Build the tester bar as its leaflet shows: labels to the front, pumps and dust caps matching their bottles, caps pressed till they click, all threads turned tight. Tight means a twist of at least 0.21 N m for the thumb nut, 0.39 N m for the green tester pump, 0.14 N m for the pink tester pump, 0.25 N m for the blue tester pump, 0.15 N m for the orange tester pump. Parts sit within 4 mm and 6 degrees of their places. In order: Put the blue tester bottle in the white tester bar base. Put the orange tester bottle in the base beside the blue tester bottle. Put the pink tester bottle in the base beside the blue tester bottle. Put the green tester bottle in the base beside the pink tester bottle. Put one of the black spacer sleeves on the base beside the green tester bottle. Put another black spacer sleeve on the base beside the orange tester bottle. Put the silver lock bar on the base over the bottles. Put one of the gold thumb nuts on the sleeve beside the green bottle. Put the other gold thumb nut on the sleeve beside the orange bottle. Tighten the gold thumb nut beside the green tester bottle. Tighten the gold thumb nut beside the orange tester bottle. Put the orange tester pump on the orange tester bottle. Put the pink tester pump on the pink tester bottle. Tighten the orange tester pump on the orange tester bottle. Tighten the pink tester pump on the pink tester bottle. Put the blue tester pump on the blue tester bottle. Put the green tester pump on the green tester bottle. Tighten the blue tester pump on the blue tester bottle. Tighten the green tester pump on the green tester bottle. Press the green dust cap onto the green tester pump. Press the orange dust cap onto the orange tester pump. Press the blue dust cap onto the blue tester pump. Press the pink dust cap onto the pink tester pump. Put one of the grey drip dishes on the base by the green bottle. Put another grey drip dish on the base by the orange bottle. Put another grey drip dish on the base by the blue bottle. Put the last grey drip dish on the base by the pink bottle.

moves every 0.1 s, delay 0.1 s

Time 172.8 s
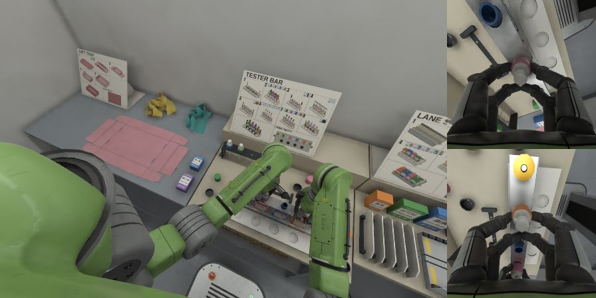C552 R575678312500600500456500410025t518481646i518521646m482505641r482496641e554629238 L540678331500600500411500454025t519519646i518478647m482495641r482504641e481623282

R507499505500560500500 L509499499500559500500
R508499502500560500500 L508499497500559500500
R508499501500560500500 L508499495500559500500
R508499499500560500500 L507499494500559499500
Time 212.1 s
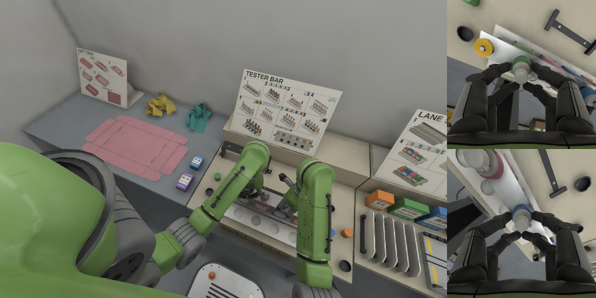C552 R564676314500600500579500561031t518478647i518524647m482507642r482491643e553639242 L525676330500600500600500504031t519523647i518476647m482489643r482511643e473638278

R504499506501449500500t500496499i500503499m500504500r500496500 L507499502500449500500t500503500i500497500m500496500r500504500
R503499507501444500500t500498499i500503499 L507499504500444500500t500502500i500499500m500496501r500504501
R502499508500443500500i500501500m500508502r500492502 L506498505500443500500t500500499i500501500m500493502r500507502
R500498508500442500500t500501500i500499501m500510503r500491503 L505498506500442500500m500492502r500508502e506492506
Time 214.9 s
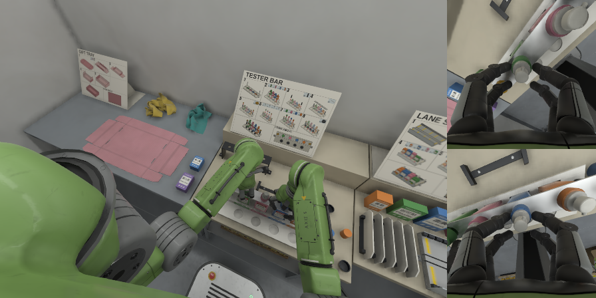C552 R558678315500600501575501434033t518475646i518524646m482524646r482476646e551624238 L520678334500600500523500403034t519525646i518475647m482475647r482524646e470619276

R499499500500505500500t500504500i500495500m500495500r500504500 L499499499500505500500t499496501i500506500m500506500r500496501e501505501
R498499501499514500500t500504500 L499499501500514500500t500496500r500495500
R497500502499524500500t500501500i500499500m500499500r500500501 L499499503501524500500t500498499i500503499m500502499r500498499
R496500505500538500500t500514495i500480492m500482493r500518493e500493505 L501500506501538500500t500486495i500521492m500518493r500482493
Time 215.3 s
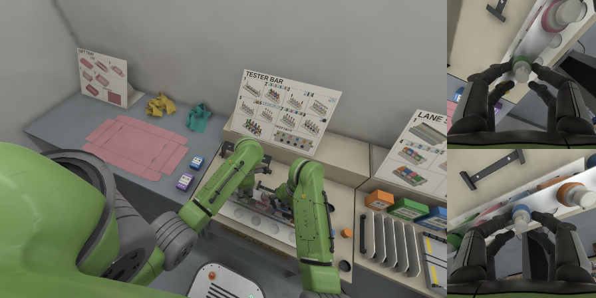C552 R557676315500600500565500424030t518477647i518523647m482520646r482480646e551623239 L520676335500600500510500400030t518523647i518477648m482480647r482520647e470619276

R496500507500550499500t500526487i500463480m500466481r500535481e500493507 L502500507500550500500t500475489i500536482m500532483r500468484
R497499508500557500500t500532483i500456473m500461475r500540474 L503499507500557500500t500472487i500540478m500534481r500466481
R499499508500558500500t500528486i500460478m500478486r500523486 L504500507500558500500t500473488i500538481m500521489r500479489
R502498508500558500500t500527488i500461480m500479489r500521489 L506499506500558500500t500477491i500533485m500515493r500485493
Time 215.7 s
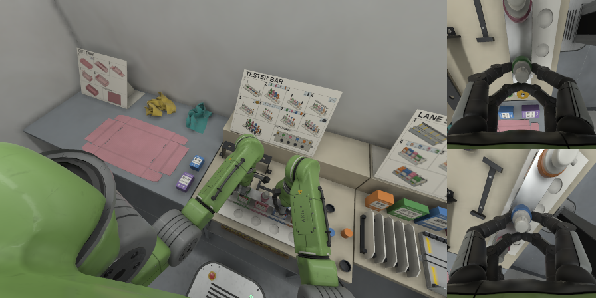C552 R556677318500600500499500400025t518480645i518521646m482505639r482495639e551623241 L521677337500600500442500419026t519521646i518479646m482495640r482505641e471621278

R503499507500557500500t500526489i500463482m500481491r500519491 L507499504500557500500t500479492i500530487m500512495r500488495
R505499506500558500500t501525489i500464482m500482491r500518491 L508499502501558500500t500482494i500527489m500509496r500490496
R506499505500557499500t501523491i500466484m500484492r500516492 L508499500501558500500t500484495i500524491m500507497r500493497
R507499504500557499500t501520492i500469486m500487493r500513493 L509499498500558500500t500486495i500521492m500504498r500496498
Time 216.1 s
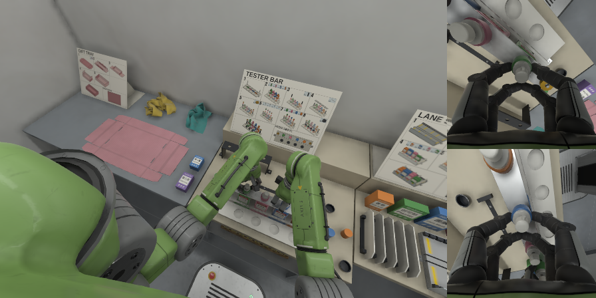C552 R558677321500600500426500433025t518480646i518521646m482505641r482495641e551626245 L524677339500600500401500488026t519521646i518479647m482495642r482506642e474624281

R508499502500558500500t500519493i500472488m500489495r500510495 L509499497500557500500t500488496i500518494m500502499r500498499
R509499500500558500500t500517494i500475490m500492496r500508496 L508500495500557500500t500490497i500515496m500499501r500501501
R508499498500557500500t500516494i500477491m500493497r500506497 L507500493500557500500t500491497i500514496m500498501r500502501
R508499496500558500500t500515495i500478492m500495498r500505498 L506499491500558500500t500492498i500513496m500497501r500503501
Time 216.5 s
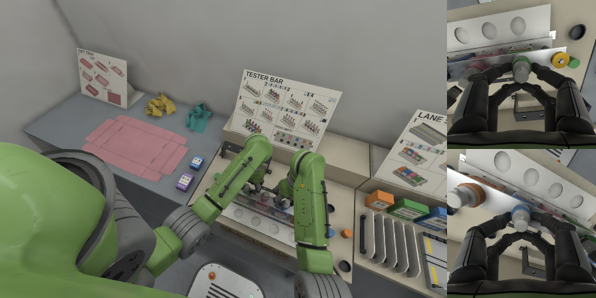C552 R561677323500600500400500510026t518479646i518521646m482506642r482494641e552630247 L527677338500600500424500565027t519522647i518478647m482493643r482507643e476627282

R507500495500558500500t500514495i500480493m500496498r500504498 L504499491500558500500t500493498i500511496m500496501r500504501
R506500493500558500500 L502500490500558500500i500510497m500496501
R505499492500557500500t500513496i500481494m500497499r500503499 L500500490500557500500r500503501
R504499491500557500500e501504496 L498500490500558500500t499492497i500512496m500501500r500499500
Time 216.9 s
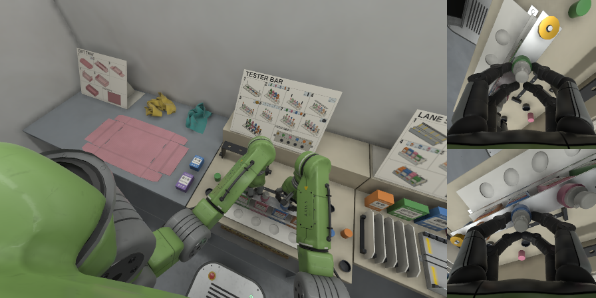C552 R564677321500600500440500580026t518479646i518521646m482506642r482494642e553633247 L529677335500600500497500600028t519522647i518478647m482489644r482511644e476630281

R502499490499557500500i500482494m500498499 L496500490500558500500t499490497i501515495m500503499r500497499
R500500489499558500500t500512496i500483494m500498499r500502499 L495500491500558500500t500489496i501516494m500505498r500495498
R498500490500557500500t500510497i500484495m500501500r500500499 L494500492500557500500
R496500491500557500500t500509497i500486496m500502501r500498501 L492500494500557500500i501516495r500498499
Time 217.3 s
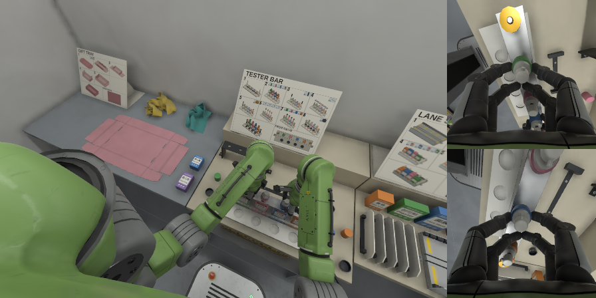C552 R565677317500600500519500598027t518479647i518522647m482507642r482493642e553635245 L528677331500600501572500569027t519522647i518479647m482492643r482508643e475633279

R495500491500556500500i500487496m500502501r500498501 L491500495500556500500i501515495
R495500493500548500500t501508497m500502501r500498501 L492499497500547501500
R495500495500536500500i500488496 L494499499500536501500
R497499498500520500500 L497500500500520500500
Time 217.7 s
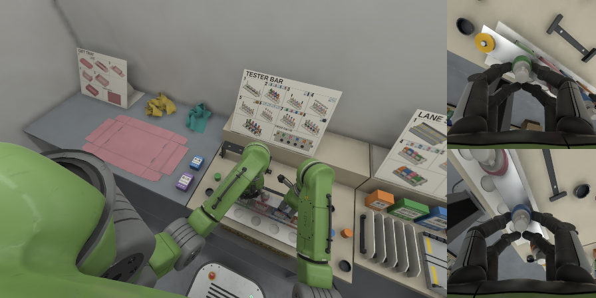C552 R564677314500600500580500560027t518479647i518522647m482509643r482491643e553639242 L525677330500600501600500503027t519522647i518479647m482493642r482508643e473636277

Rt500509497i500486496m500499500r500501500
Rt500511496i500484495m500497499r500503499 L499499499500501500500
Rt500512496m500496498
Rm500498499
Rt500508497i500488496 Lt500492498i501512497m500501500
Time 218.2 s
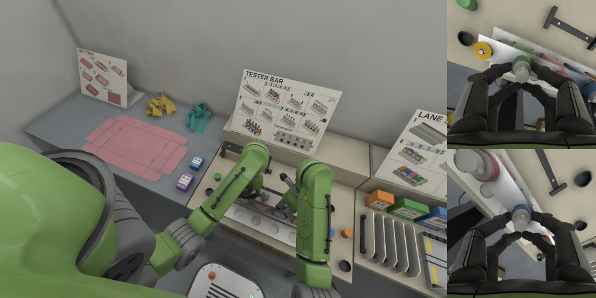C552 R563677314500600500586500551027t519479647i518521647m482507642r482493643e552640242 L524677330500600500600500492027t519522647i518479647m482493642r482508643e472637277

Rt500503499i500496499m500501500r500501500 Lt500497499i500504499m500501500
R500498499500498500500t500499500i500501500r500499500 L500498499500498500500t500501500i500499500m500499500r500501500
R501499500500488500500t500499500i500501500m500502500r500498500 L502499499500487500500t500501500i500499500m500498500r500502500
R503500502500474500500t500498500i500502500m500502500r500497500 L504499499500474500500t500502500i500498500m500497500r500503500
R504499504500459500500t500498500i500502500m500503501r500497501 L506499500500459500500t500502499m500497500r500503500
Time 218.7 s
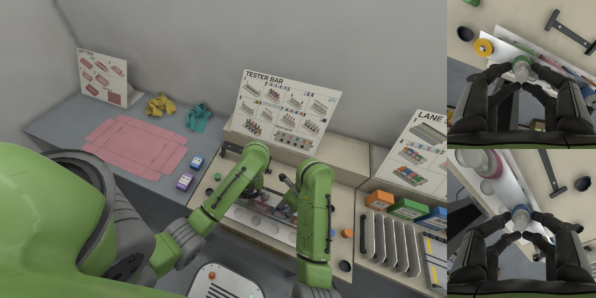C552 R564677314500600500579500561031t519477647i518523647m482508642r482492643e552639242 L525677330500600500600500504031t519523647i518477647m482492642r482509643e473636277

R504498506500449500500t500497500i500503500m500504501r500496501 L507498502500449500500t500503499i500497499m500497500r500503500
R503498507500444500500t500498500 L507498504500444500500t500501500i500499500m500492502r500507502
R502498508500442500500t500501500i500501500m500506501r500494501 L507499505500443500500t500499501m500490503r500509503
R500499508500442500500i500499500m500509502r500491502 L505499506500442499500i500501500m500490503r500510503
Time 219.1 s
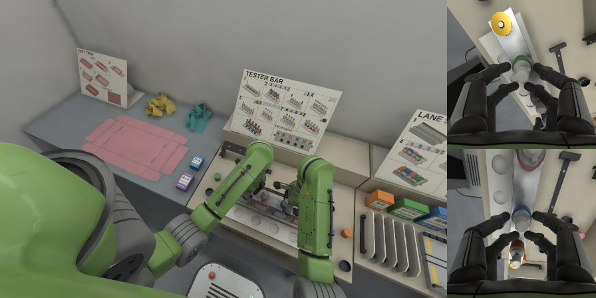C552 R565676317500600500518500598036t519474647i518526647m482512643r482488643e553637244 L528676332500600500572500570035t519526646i518474647m482486643r482514644e474633279

R498499508501443500500m500510503r500491503 L503498507500442499500t500499500m500492502r500508502
R496499507501443500500m500508502r500492502 L501498508500443500500
R494498506500443500500 L500499509500443500500
R493499506500442500500m500503501 L498499508501442500500e502496504
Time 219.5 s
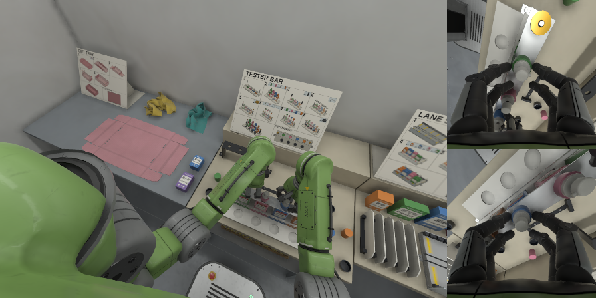C552 R564676321500600500439500579033t519476647i518525647m482522646r482478646e553634247 L529676335500600500497500600033t519525647i518475647m482477646r482523646e476628281

R492499504500443500500 L496499507501443500500
R491499502501443500500 L494499507500443500500
R490499500501443500500 L492499505500443500500
R490499498500442500500 L492499503500442500500
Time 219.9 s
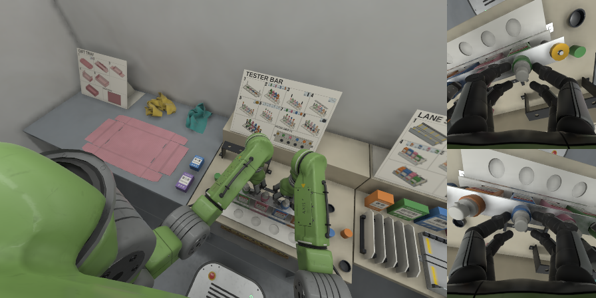C552 R561676323500600500400500509033t519476647i518525647m482524647r482476646e553630248 L527676338500600500424500565033t519525647i518475647m482477646r482523646e476626282

R491500496500442500500 L491500502500442500500
R492500495500442500500 L491500500500442500500m500499501
R492500493500443500500 L490499499500442500500
R494499492500443500500 L491499496500443500500
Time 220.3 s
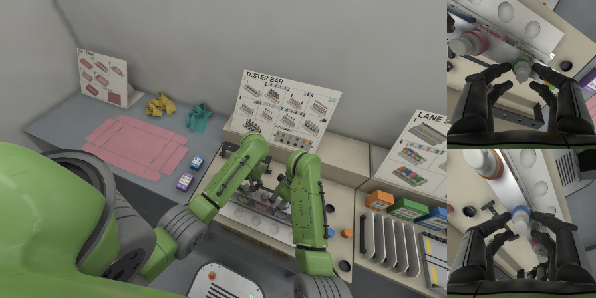C552 R558676322500600500427500432033t519476647i518525647m482524647r482476646e552628246 L524676339500600500401500487033t519525647i518475647m482476646r482523646e475622281

R496499491500443501500 L492500495500443500500r500501501
R498500490500442501500e500497496 L493500493500442500500e494496493
R499501489500443500500 L494500492500443500500r500501500
R501500490501443500500e500500494 L496500491500443500500e495498493
